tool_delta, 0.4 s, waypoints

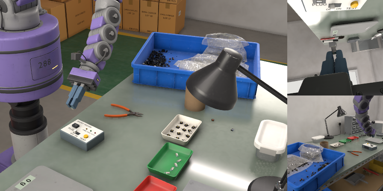R -226 652 1085, -33 53 -78, 92 1 -39, 6. Base. Camera 798, 1 49 87, 100 -2 0

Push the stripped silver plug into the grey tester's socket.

R534498490517466498494 B500500500
